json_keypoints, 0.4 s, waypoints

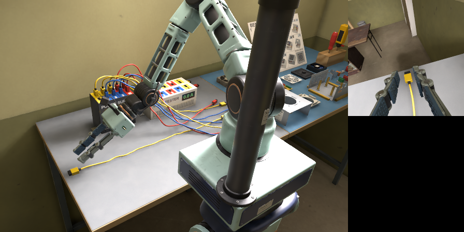R 394 327 70, 2 84 -54, 100 -3 0, 34. Base. Camera -370 523 717, 67 -49 -55, -56 -82 4
{"arm": {"points": [391.1, 226.2, 134.9, 367.1, 327.6, 69.6, 420.9, 326.2, 69.8]}, "base": [0.0, 0.0, 0.000]}

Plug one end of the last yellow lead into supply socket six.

{"arm": {"points": [388.7, 233.9, 105.0, 364.7, 338.5, 44.8, 419.3, 336.9, 45.0]}, "base": [-0.6, 0.0, 0.000]}
